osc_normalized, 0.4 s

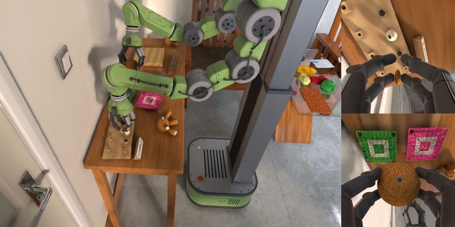R 553 -44 984, 5 40 -92, -98 17 2, 46, tips 20 -30 145, 18 32 146, -18 32 146, -18 -30 145. L 542 280 896, 0 3 -100, -94 33 0, 6, tips 18 11 147, 18 -11 146, -18 -13 147, -18 12 147. Base. Camera 324 960 1643, 2 -72 -70, -100 -5 2

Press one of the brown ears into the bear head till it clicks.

[0.000, 0.000, 0.000, 0.000, 0.000, 0.000, 0.50, 0.000, 0.000, 0.000, 0.000, 0.000, 0.000, 0.000, 0.000, 0.000, 0.000, 0.000, 0.006, 0.015, -0.166, 0.100, -0.055, 0.017, -0.441, 0.90, 0.000, 0.000, 0.000, 0.000, 0.000, 0.000, 0.000, 0.008, -0.005, 0.000, -0.006, 0.000, 0.000, 0.000, 0.000]
